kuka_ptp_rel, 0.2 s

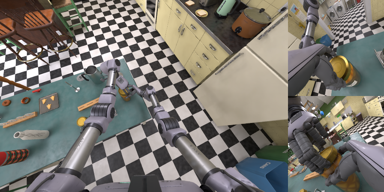R joints 33 -16 36 75 -49 -25, 556 144 126, -21 93 -29, 98 22 0, 84, tips 15 -4 125, 25 97 127, 5 93 125, -12 43 56, -28 40 51. L joints 49 -5 43 28 -113 -120, 552 156 173, 0 0 -100, 65 76 0, 78, tips 15 -1 125, 25 -94 125, 5 -94 125, -12 -42 56, -27 -39 52. Torso joints 660. Base. Camera 216 -2 888, 37 -1 -93, -3 -100 0

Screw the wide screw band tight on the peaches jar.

R: PTP_REL {A1 0.10, A2 0.02, A3 -0.16, A4 0.09, A5 0.02, A6 -0.09}
R: GRIP(69.4)
L: PTP_REL {A1 0.04, A2 0.01, A3 -0.05, A4 0.04, A5 -0.06, A6 -0.22}
L: GRIP(63.0)
L: SET_thumb({thumb_x -0.2, thumb_y 8.3, thumb_z 3.2})
L: SET_index({index_x 0.4, index_y -4.6, index_z 0.9})
L: SET_middle({middle_x 0.0, middle_y -3.5, middle_z 1.9})
L: SET_ring({ring_x -0.1, ring_y -0.9, ring_z -0.3})
